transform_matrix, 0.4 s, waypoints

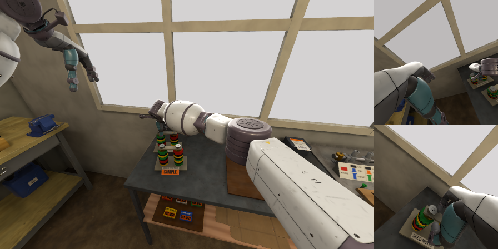R 894 241 145, 0 0 -100, 100 6 0, 19, tips 24 31 133, 25 85 135, 9 54 93. L 669 462 530, 0 0 -100, -99 -17 0, 119, tips 22 14 152, 30 -130 154, 6 -130 154. Base. Camera 172 10 661, 85 9 -52, 10 -99 0
right matrix: -0.055 0.998 0.004 0.894 0.998 0.055 0.001 0.241 0.001 0.004 -1.000 0.145; gripper: 0.019; thumb: 0.024 0.031 0.133; index: 0.025 0.085 0.135; middle: 0.009 0.054 0.093
left matrix: 0.171 -0.985 0.002 0.669 -0.985 -0.171 0.000 0.462 0.000 -0.002 -1.000 0.530; gripper: 0.119; thumb: 0.022 0.014 0.152; index: 0.030 -0.130 0.154; middle: 0.006 -0.130 0.154
base: 0.000 0.000 0.000

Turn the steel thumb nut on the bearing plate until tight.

right matrix: -0.269 0.963 0.002 0.907 0.963 0.269 0.002 0.244 0.001 0.003 -1.000 0.146; gripper: 0.018; index: 0.025 0.084 0.135; middle: 0.009 0.055 0.092
left matrix: 0.171 -0.985 0.002 0.669 -0.985 -0.171 0.000 0.461 0.000 -0.002 -1.000 0.530
